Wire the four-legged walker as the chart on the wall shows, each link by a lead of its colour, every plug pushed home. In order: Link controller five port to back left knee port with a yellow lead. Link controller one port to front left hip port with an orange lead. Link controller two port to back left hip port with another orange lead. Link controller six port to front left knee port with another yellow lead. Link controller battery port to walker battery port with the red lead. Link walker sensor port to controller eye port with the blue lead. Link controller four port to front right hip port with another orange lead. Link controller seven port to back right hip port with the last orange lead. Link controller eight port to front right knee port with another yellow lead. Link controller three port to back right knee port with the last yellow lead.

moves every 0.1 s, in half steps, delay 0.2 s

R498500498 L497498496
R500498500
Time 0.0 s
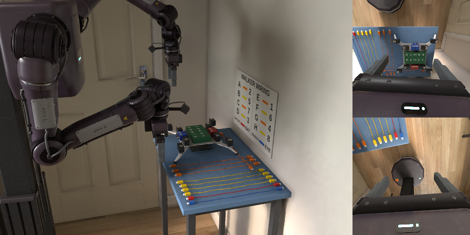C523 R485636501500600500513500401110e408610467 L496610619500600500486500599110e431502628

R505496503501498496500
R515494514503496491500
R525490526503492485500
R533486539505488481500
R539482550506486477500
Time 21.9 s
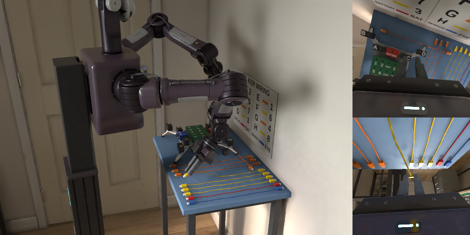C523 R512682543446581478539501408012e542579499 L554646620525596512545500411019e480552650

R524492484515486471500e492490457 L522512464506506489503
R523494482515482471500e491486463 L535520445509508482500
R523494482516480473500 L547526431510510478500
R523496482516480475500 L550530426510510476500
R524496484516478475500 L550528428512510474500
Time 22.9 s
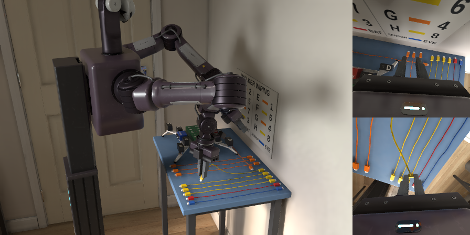C523 R525680534497600497571500430012e534576471 L577660588559578519530500405022e497564623

R522498486518472485500e447532420 L536554453506506477500e520602476
R522498484518472487500 L530558462506504479500e510598474
R522498484520472488500 L523562468505502481500e503590471
R516498487517478491500 L521564472505500481500e498586468
R511496492511484492500 L518562476505500483500e492582467
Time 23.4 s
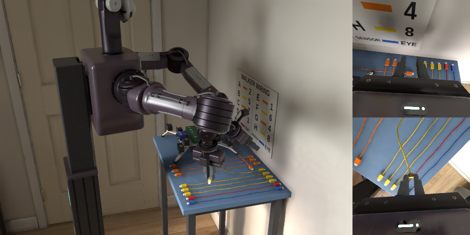C523 R532680529509598516587500451012e518583450 L587675574575564520526500403025e501589616

R506498497 L513552483503500485500e489568473
R500498502502498500500 L510536490502500489500e490548477
L504520497e494526487
Le497510496
hold
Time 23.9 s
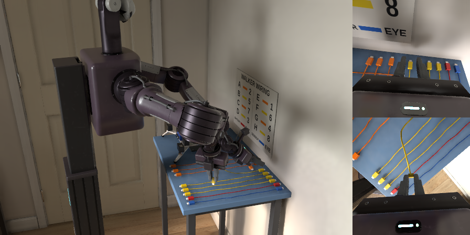C523 R534680528511597522591500458012e513584445 L591687569581555522526500404025e499605609

hold
R498500500
hold
L499498504
L499496506
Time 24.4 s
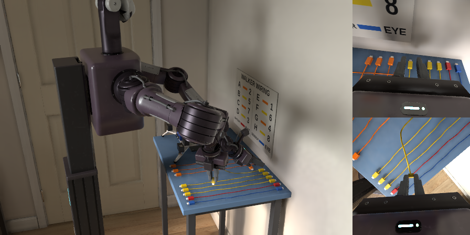C523 R534680528511597522591500458012e513584445 L591687569581555522526500403025e499605610

hold
L496498501
hold
L496498501500500498494
L496502501
L496506503e496514501
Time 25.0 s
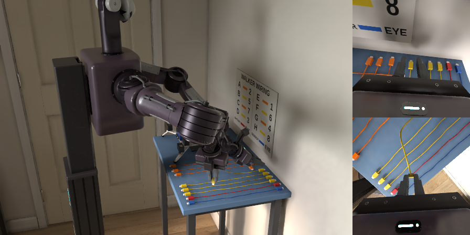C523 R534680528511597522591500458012e513584445 L591687569581554522526500403025e499605610

L498510500500502500500e494518503
L498514500e495518495
L496516499e495516493
L496516499500502500500e495518495
L498512500e493518497
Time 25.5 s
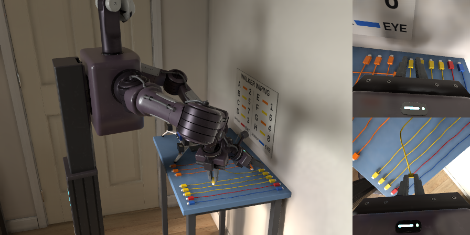C523 R534680528511597522591500458012e513584445 L590691569581554521525500403019e498608610

L496514501e493518497
L496510501e495516495
L496506501e495512497
L496502503e497508496
hold
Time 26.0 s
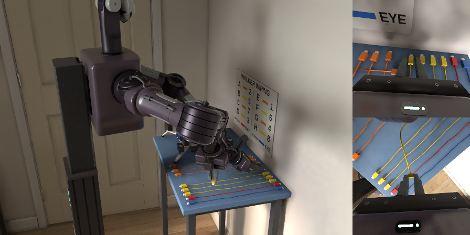C523 R534680528511597522591500457012e513584445 L590695569581554521525500403019e496612611

L498498500
L498498500500500500481
hold
hold
hold
hold
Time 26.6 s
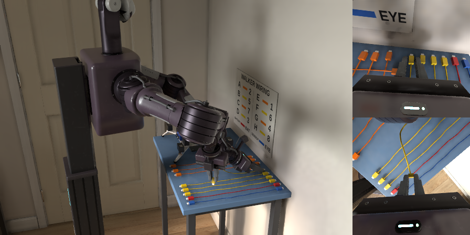C523 R534680528511597522591500458012e513584445 L591695569581554521525500403013e496612610

hold
L494490501
L490478500e499500518
L484462503e500496533
L475448508499498504500
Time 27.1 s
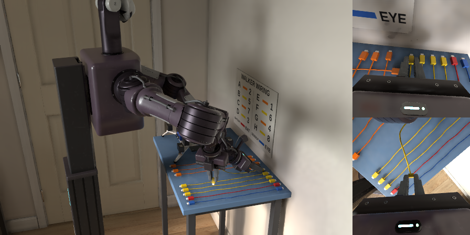C523 R534680528511597522591500457012e513584445 L590693569581554521525500403012e496612613

L467440522496492511500
L459446544493484519500
L454452561491480528500
L453454569489480530500
R497490507502496500500 L451456570489478528500
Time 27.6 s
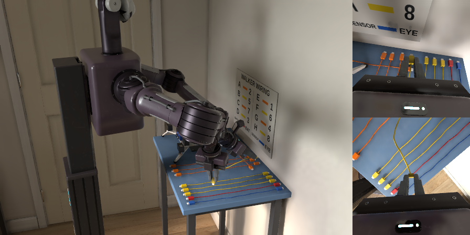C523 R534680528511597522591500458012e513584445 L581679577571566525534499406012e494611628

R500476520504488497500 L451460568489478528500
R502466532508484497500 L456462561488482526500e508468513
R502462536510482496500 L462468551490484522500e528404521
R503460538510480496500 L468472548491484520500e525388524
R503458542510478496500 L466472547489484520500e511398527
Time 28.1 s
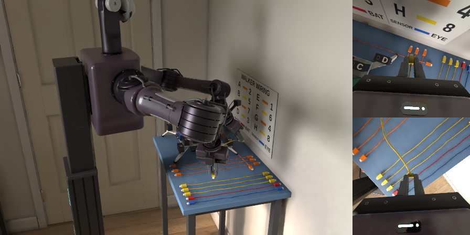C523 R535673534510595528595500468012e513583445 L570668594549583526549499413012e493606636

R503448554512474498500 L459464556486482523500e498408533
R500440569514470498500 L453460567482480525500e487414541
R497444586514472498500 L452458571480478526500e477422543
R492452595512478500500 L456460573480476524500e472436539
R487464600508484501500 L462464574481474522500e472452535
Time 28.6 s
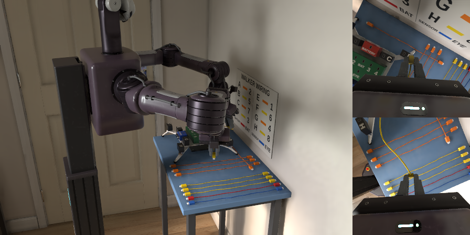C523 R536660551503591541600500492012e520578452 L559658610526594520563499423012e491581647

R484474602506490499500 L469466577481472520500e471458532
R480480603506492499500 L475470579483472517500e474454523
R480480603504492499500 L482474580484470513500e476452514
R479480601504494499500 L488476579486468511500e477460510
R479480601504494501500 L490480581485468509500e486466502
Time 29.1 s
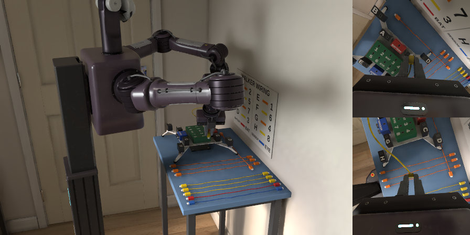C523 R533652579499589546600500504012e535571475 L553650631506600508582500442012e483568656

R480480603504494501500 L492482581485468507500e488474502
R480480603504494499500 L493484576485468507500e494484499
R479480601504494499500 L491496567483468507500e502504500
R481480601506492499500 L494508556481470505500e504516501
R481484599506492499500 L492520546478472504500e510522500
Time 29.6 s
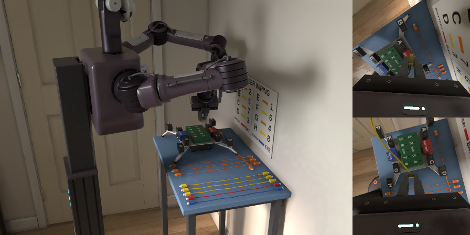C523 R527647608495587548600500510012e541568503 L551646652498600492595500470012e479562658

R481488597504494499500 L494526536478472504500
R481506591504494501500 L492538526478472502500
R484526580504492501500 L493544519476474500500
R486548559504492499500 L493548516474474501500
R491564540506494499500e491540542 L492548512474474501500
